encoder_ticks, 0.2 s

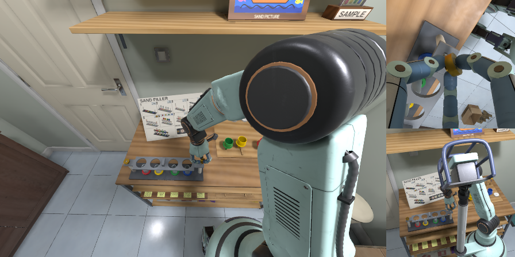R joints -30 23 120 -10 44 -142, 340 167 174, -9 -16 -98, -100 1 9, 14, tips 0 -15 146, 13 8 146, -12 7 145. Torso joints 320. Base. Head 0 50. Camera 45 210 768, 64 0 -76, 0 -100 0
1712,2307,3412,1929,2545,433,14,0,-15,146,13,8,146,-12,7,145,320,0,0,2048,2048,2616

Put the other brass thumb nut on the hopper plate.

1712,2303,3411,1930,2551,431,0,0,-11,144,8,5,143,-7,5,143,320,0,0,2048,2046,2615
